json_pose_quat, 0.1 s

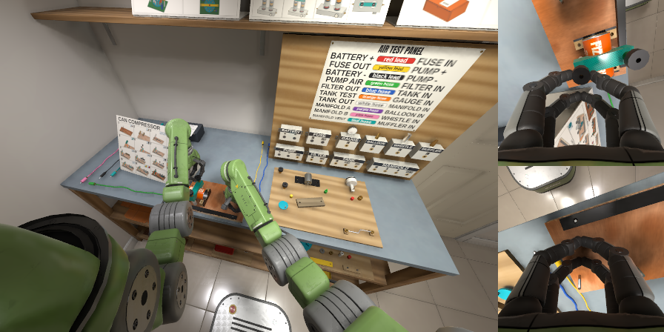R 477 159 32, 0 1 -100, 28 96 0, 0, tips 19 -4 145, 18 5 145, -18 5 145, -18 -4 145. L 540 375 126, 0 0 -100, -95 32 0, 20, tips 18 18 146, 18 -18 146, -18 -5 142, -18 6 142. Base. Camera 107 18 745, 65 15 -74, 23 -97 0
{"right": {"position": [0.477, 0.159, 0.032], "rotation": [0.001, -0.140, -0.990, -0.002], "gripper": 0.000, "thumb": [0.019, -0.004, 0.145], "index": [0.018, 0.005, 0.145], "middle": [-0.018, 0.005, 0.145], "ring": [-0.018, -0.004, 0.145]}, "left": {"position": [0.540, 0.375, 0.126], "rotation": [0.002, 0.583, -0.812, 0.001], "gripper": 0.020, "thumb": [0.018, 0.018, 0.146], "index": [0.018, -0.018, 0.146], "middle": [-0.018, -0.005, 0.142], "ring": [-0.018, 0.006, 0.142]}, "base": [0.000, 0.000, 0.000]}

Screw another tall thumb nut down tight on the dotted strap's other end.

{"right": {"position": [0.477, 0.157, 0.021], "rotation": [-0.001, -0.141, -0.990, 0.001], "thumb": [0.019, 0.022, 0.129], "index": [0.018, -0.030, 0.119], "middle": [-0.018, -0.029, 0.120], "ring": [-0.018, 0.030, 0.119]}, "left": {"position": [0.548, 0.371, 0.125], "rotation": [-0.001, 0.359, -0.933, 0.002], "gripper": 0.005, "thumb": [0.018, 0.000, 0.139], "index": [0.018, 0.007, 0.135], "middle": [-0.018, 0.007, 0.136], "ring": [-0.018, -0.008, 0.136]}}
